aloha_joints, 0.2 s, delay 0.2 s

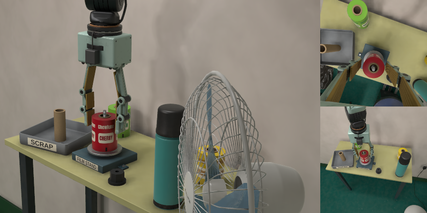R joints -33 64 83 0 33 -157, 780 492 116, 0 0 -100, 18 -98 0, 91. Torso joints 225. Camera -95 -478 590, 71 63 -31, 67 -74 3
[-0.580, 1.117, 1.450, 0.005, 0.576, -2.746, 0.52, 0.225]

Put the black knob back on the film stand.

[-0.580, 1.075, 1.462, 0.004, 0.604, -2.745, 0.52, 0.225]
